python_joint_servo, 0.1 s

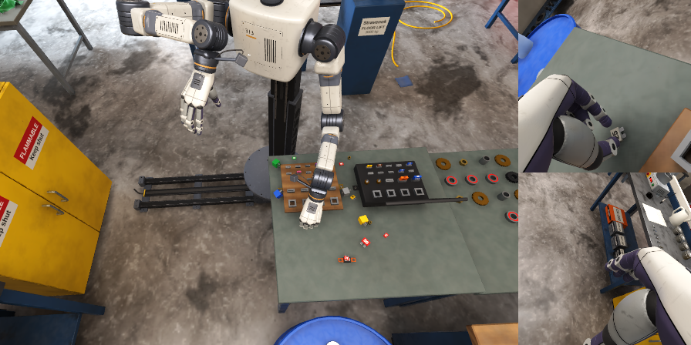R joints 113 18 -84 100 -103 94 -98, 521 19 1380, 0 0 -100, 100 0 0, 96, tips 15 -12 123, 21 106 124, 4 106 125, -13 107 122, -28 104 102. L joints 1 15 13 96 18 -64 -6, 512 376 908, 0 0 -100, -99 -10 1, 5, tips 15 -32 124, 16 -61 125, 6 -44 74, -10 -41 66, -21 -39 59. Torso joints 892. Base. Camera 943 439 2019, -43 -26 -86, -46 89 -4
right.servo_j([1.973, 0.310, -1.475, 1.753, -1.795, 1.632, -1.716])
right.gripper.move(0.096)
right.move_thumb(0.015, -0.012, 0.123)
right.move_index(0.021, 0.106, 0.124)
right.move_middle(0.004, 0.106, 0.125)
right.move_ring(-0.013, 0.107, 0.122)
right.move_little(-0.028, 0.104, 0.102)
left.servo_j([0.019, 0.256, 0.227, 1.681, 0.312, -1.115, -0.100])
left.gripper.move(0.005)
left.move_thumb(0.015, -0.032, 0.124)
left.move_index(0.016, -0.061, 0.125)
left.move_middle(0.006, -0.044, 0.074)
left.move_ring(-0.010, -0.041, 0.066)
left.move_little(-0.021, -0.039, 0.059)
torso.move(0.892)
base.move(0.000, 0.000, 0.000)

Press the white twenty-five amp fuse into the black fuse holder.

right.servo_j([1.973, 0.306, -1.475, 1.749, -1.796, 1.632, -1.717])
left.servo_j([0.057, 0.298, 0.287, 1.628, 0.519, -1.165, -0.154])
left.move_thumb(0.015, -0.033, 0.124)
left.move_middle(0.007, -0.044, 0.074)
left.move_little(-0.021, -0.040, 0.059)
